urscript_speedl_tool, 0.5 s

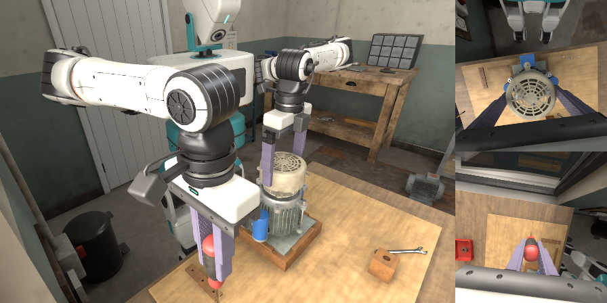R -27 337 255, 0 100 0, -71 0 71, 28. L 132 361 542, 0 100 0, 71 0 71, 119. Base. Camera 597, -1 49 87, 100 2 0

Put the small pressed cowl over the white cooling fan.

speedl(in_tool([0.000, 0.000, 0.000, 0.00, 0.00, 0.00]), a=5) # right
rq_move(254) # right
speedl(in_tool([0.000, 0.000, 0.070, 0.00, 0.00, 0.00]), a=5) # left
rq_move(27) # left
set_base([0.000, 0.000, 0.000])
